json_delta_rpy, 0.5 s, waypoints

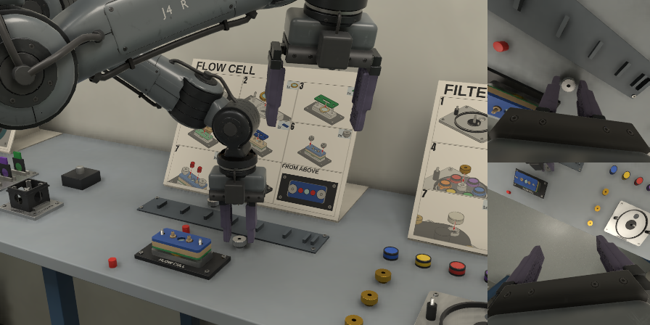R 398 -149 321, -6 21 -98, 97 -22 -10, 94. L 376 128 27, 0 0 -100, 91 -42 0, 32. Base. Camera 124 -771 521, 26 90 -36, 96 -29 -3

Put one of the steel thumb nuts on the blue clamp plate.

{"right": {"position": {"x": -0.1, "y": 0.0, "z": 0.0}}, "left": {"position": {"x": -0.2, "y": 0.0, "z": 10.7}, "rotation": {"roll": 0.0, "pitch": -0.1, "yaw": -0.1}, "grip": 0.20}, "base": {"forward": 0.0, "left": 0.1, "turn_left": 0.0}}
